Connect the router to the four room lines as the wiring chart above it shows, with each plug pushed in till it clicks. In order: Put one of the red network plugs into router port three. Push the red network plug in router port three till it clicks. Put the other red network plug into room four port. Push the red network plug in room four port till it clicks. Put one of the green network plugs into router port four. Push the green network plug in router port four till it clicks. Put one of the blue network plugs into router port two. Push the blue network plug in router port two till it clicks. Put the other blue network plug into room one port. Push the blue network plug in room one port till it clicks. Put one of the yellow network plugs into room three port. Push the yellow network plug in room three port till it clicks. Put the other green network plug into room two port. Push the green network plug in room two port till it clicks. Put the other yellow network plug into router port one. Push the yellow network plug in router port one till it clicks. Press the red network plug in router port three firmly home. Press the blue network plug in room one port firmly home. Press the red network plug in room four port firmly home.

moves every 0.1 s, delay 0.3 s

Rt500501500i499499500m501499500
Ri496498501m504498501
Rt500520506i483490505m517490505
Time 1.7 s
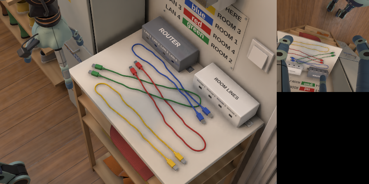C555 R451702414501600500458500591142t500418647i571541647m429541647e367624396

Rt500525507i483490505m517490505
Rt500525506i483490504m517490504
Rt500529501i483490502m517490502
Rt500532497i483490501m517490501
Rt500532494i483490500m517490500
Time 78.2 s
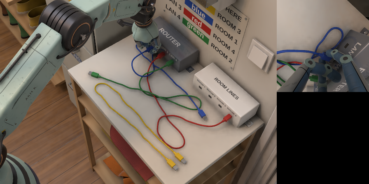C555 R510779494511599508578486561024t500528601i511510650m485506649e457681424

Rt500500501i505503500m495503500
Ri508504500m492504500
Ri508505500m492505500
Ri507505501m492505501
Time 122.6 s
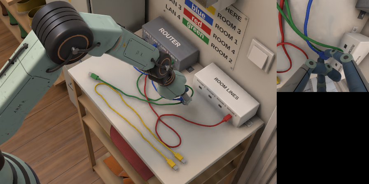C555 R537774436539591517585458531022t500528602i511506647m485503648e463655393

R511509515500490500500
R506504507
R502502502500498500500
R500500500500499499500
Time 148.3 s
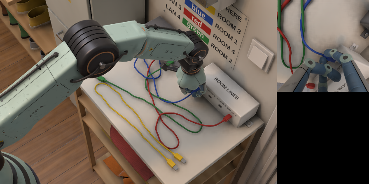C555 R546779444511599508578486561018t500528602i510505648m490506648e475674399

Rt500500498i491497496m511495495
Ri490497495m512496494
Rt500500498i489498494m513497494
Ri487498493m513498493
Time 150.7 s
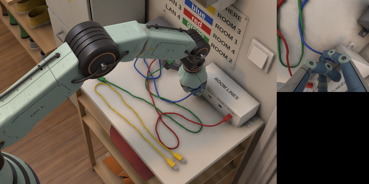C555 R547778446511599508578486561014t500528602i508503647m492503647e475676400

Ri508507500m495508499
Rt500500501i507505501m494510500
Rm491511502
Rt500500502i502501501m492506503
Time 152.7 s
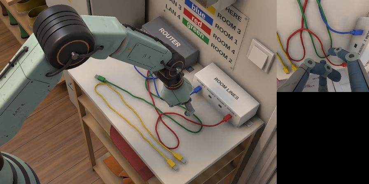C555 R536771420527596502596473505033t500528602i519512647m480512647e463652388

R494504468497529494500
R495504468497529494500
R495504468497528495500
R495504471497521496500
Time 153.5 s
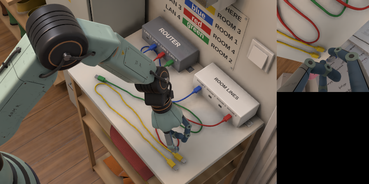C555 R531774394532591474571458443033t500528602i519512647m480512647e461650385

hold
R506505495
R512510490499499500500
R515512487
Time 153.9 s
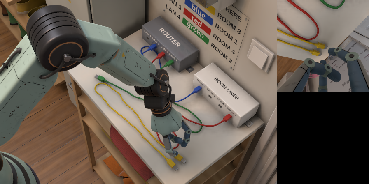C555 R530774392532591473568458440033t500528602i519512647m480512647e462650385

R514512489
R508515492
R503518497500499499500
R496516503
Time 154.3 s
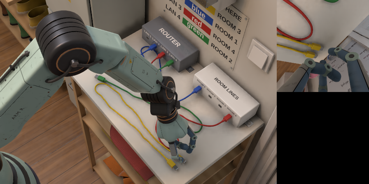C555 R536779387532591472569458441033t500528602i519512647m480512647e467654384

R491511508
R486505512
R485502513
R490500508
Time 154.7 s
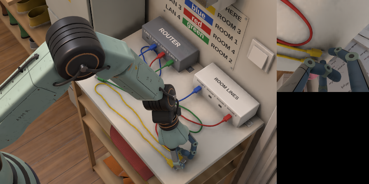C555 R536785387532590472569457441033t500528602i519512647m480512647e469657385

R496500503
hold
R499500500
hold
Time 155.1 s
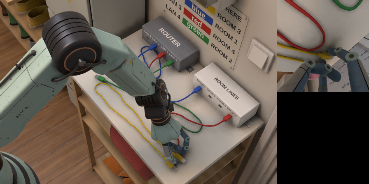C555 R531786391533590472569457442033t500528602i519512647m480512647e468657388

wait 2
Ri492495499m508495499
Ri491494499m509494499
Ri490494498m509494498
Ri489494496m510494497
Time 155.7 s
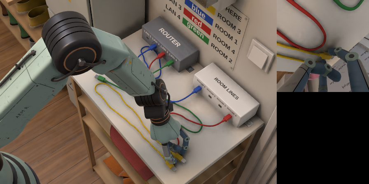C555 R531786391533590472569457441033t500528602i519512647m481511647e468657388

Ri488494495m511495496
Rm512496497
Ri489496496
Ri489497496m511498496
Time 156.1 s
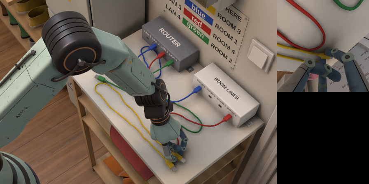C555 R531786391533590472569457441023t500528602i513506647m486506647e468657388

hold
hold
R501489502500499500500
R501477503500496501500
R502474506500489501500
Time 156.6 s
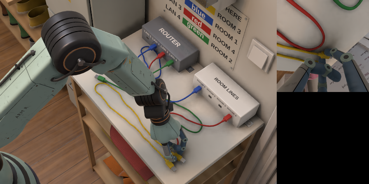C555 R531785391533590472569457441022t500528602i513505648m487505648e467656388

R504478510501482500500
R508485513501478500500
R511493514500478500500
R513497515500478500500
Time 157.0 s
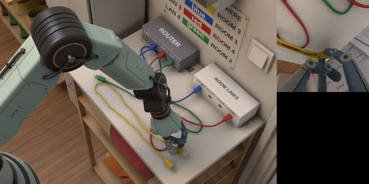C555 R531777393535591476576458450021t500528602i513504648m487505648e463652386

R513499516500477500500
R513500515500477500500
R514501515501478500500
R514501515501478500500
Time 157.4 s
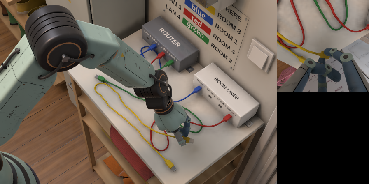C555 R536774400541591489588458478021t500528602i513504648m487505648e461649384

R514500515500477500500
R513501514500478501500
R514501514501478501500
R515503514501478500500
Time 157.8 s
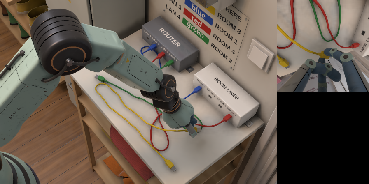C555 R542774407542591503590458508021t500528602i513504648m487505648e464651383

R516504515500477500500
R518506519500479500500
R521509523501483500500
R520510521501487500500
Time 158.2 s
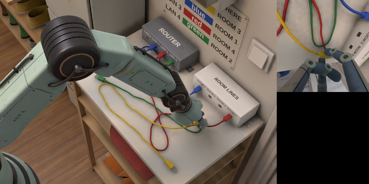C555 R549775414538591518582458540021t500528602i513504648m487505648e469656382

R515508515501491499500
R508504508
hold
hold
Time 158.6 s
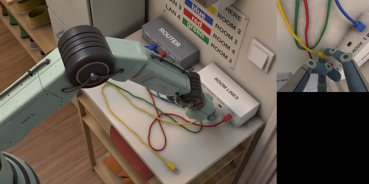C555 R557779423533591525572458555021t500528602i513504648m487504648e476664384

R500500500500499500500
hold
R500500500500500500500
R500500500
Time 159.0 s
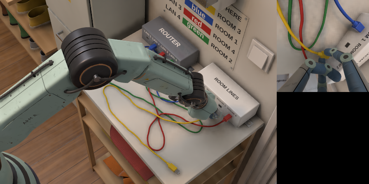C555 R558779424534591526571458556021t500528602i513504648m487504648e476665385

hold
hold
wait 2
R503499502
R506499505499501500500
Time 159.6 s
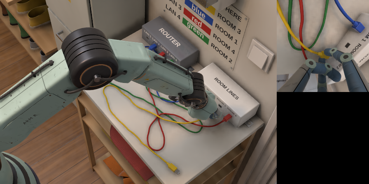C555 R558779424533591526571458556021t500528602i513504648m487504648e476665385

R507499506
R506500505
R505500504500500499500
R503500503
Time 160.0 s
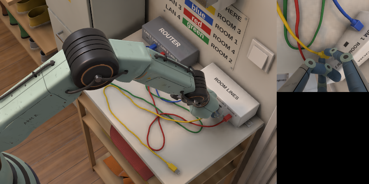C555 R560779425533591525572458556021t500528602i513504648m487504648e476666385

R503499503
R503500502
R503500502
R503499502
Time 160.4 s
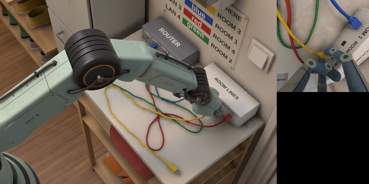C555 R562778427534591525571458556021t500528602i513504648m487504648e477668386

R504499503
R505500504
R506500504
R506501504
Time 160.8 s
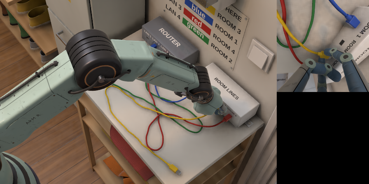C555 R563778427534591525571458556021t500528602i513504648m487504647e478668387

hold
hold
R500500500
R498500498
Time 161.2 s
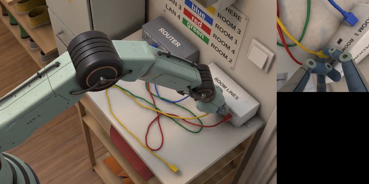C555 R564778429534591525571458556020t500528602i513501647m487501646e478670387

R498500498
hold
hold
Ri507504500m492504500
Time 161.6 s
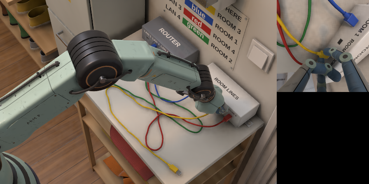C555 R564778428534590525571457556021t500528602i513503647m487502647e478669387

Ri507504499m493504499
Ri507504499m493504499
Ri506503500m494503500
Rt500500498i501503501m499503501
Rt500500497i499502500m501502500
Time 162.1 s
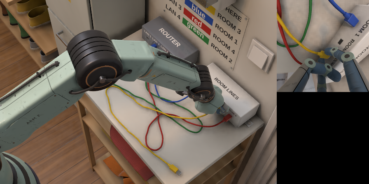C555 R564778428534590525571457556026t500528602i517505647m483505647e478669387

Rt500500498i497502500m503502500
hold
hold
R498500499497500505500t500500501i499501500m501501500
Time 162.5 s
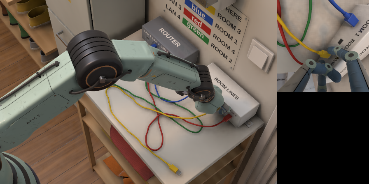C555 R564778428534591525571457556032t500528600i520509647m480509647e478669387

R495501498493500509500t500500502
R495501498492500511500
R496500498492500511500t500500502
R495500497492499511500
R495500498493499510500
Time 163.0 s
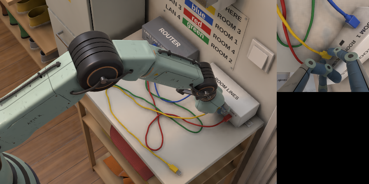C555 R562779427526595519574467558031t500528601i518511647m482510646e479672388

R497500499495500506500
hold
hold
hold
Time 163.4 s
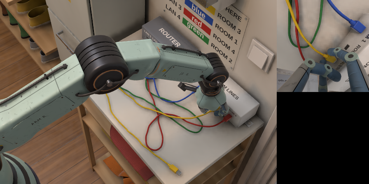C555 R560779426512599509578485561031t500528603i518511647m482511646e482678390

Ri493496501m507496501
hold
Ri493496501m507496501
Ri493496499m507496499
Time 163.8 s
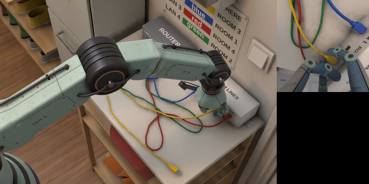C555 R560779426511599508578486561031t500528603i518511647m482511647e482678390

hold
Ri494496497m505497498
Ri492495496m507496497
Ri489493494m510495496
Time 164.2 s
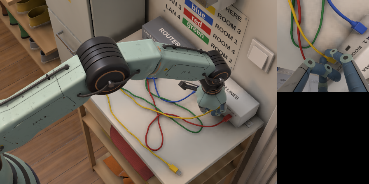C555 R560779426511599508578486561020t500528603i511507648m489506648e482678390

Ri487493492m512494494
Ri485493491m514494493
Ri484494491m516495492
Ri483496491m517496491
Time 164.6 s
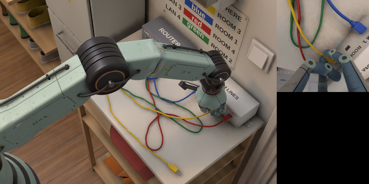C555 R560779426511599508578486561017t500528603i510505648m490504648e482678390

hold
R501500500
R503500501
R505499501
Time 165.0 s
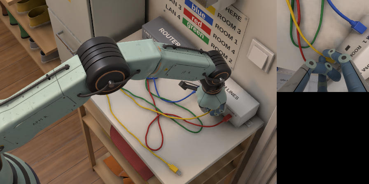C555 R560779426511599508578486561015t500528603i509503647m491503647e482678390

R506500501
R507500503t500500499i497505500m502505500
R507500505i495509500m503509500
R507500506i494512500m504513499
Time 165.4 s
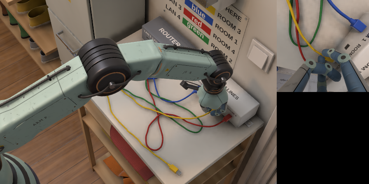C555 R561778426511599508578486561015t500528603i509500646m492500647e482680390

R507500506
R507500506t500500501
Rt500500498m506512501
R505500504
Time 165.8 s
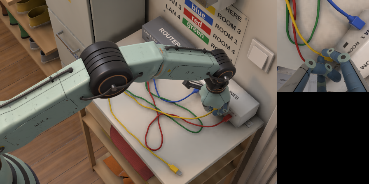C555 R563778427510599508578487561016t500528602i509499646m490500645e484683391

hold
hold
R500500500
R496500497
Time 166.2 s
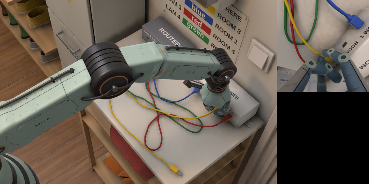C555 R563779428510599508578487561016t500528600i510500647m490501646e484683391

R497500498
hold
hold
hold
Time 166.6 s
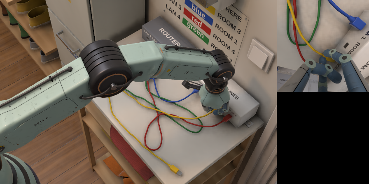C555 R562779427511599508578486561018t500528600i510506648m490506648e483681391

Ri508505500m492505500
Rt500499499i507504499m493504499
Ri507504499m493504499
Ri507505499m493505499
Rt500500501i506504501m495503501
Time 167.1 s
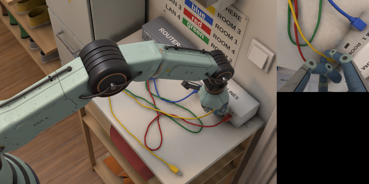C555 R562779427511599508578486561022t500528600i512508647m488508647e483680391

Ri503501501m497501501
Rt500501502i500499500m499499500
Rt500501502
Rt500501502
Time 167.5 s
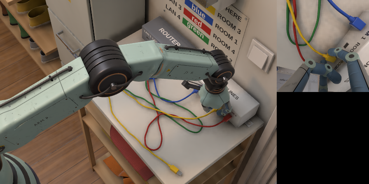C555 R562779427511599508578486561034t500527599i520513647m480513647e483680391

hold
Rt500500501
hold
R498498499
R489490494500499500500
R478482491501496500500
R466481495502488499500
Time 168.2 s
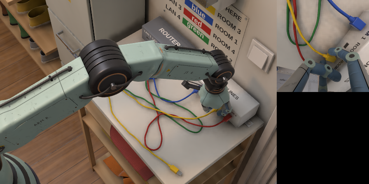C555 R562779427511599508578486561034t500528602i520512647m480512647e483680391

R458486502502480498500
R456492510502474498500
R459497516503472499500
R460500519504470499500
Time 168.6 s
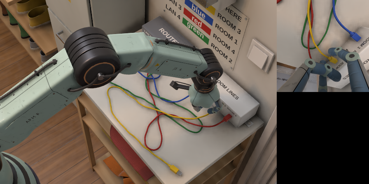C555 R551772425512599512569484570034t500528603i520512647m480512647e477668388

R460501519505469499500
R461500518505470500500
R461500519504470500500
R461501520504469501500
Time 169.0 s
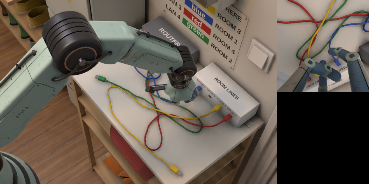C555 R533771432508598520533478592034t500528603i520512647m480512647e468657388

R462501520505469501500
R463502520505470502500
R462503520505470502500
R461503522505469503500
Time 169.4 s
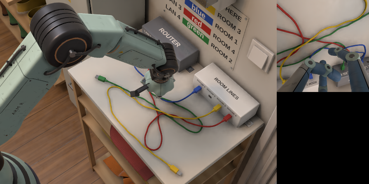C555 R515771440497596528490472596034t500528603i520512647m480512647e463653390

R461503522504469503500
R462503522504470503500
R462503522504471504500
R463503521503473504500
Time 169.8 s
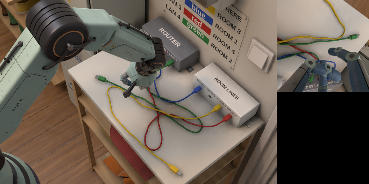C555 R496772451480594528445465576034t500528603i520512647m480512647e460653395

R465503520502477503500
R470502517501484502500
R477502511501491502500
R488501506
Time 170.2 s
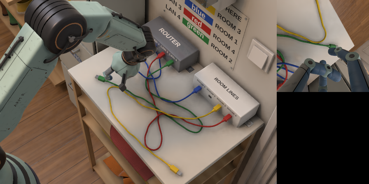C555 R479774460465591521422459547034t500528603i520512647m480512647e457656403

hold
R500500500500500500500
hold
R500502500
